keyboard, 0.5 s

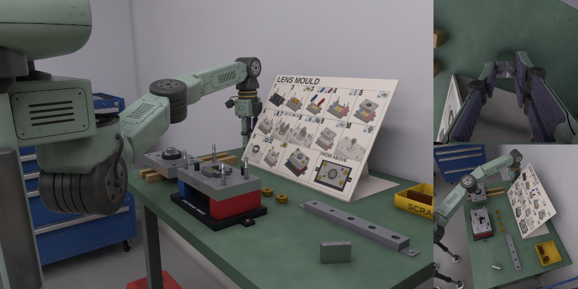R 97 293 1191, 0 100 0, 58 0 81, 23. Base. Camera 1188, -1 24 97, 100 4 0

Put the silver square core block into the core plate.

> a13 r32 s7 x23
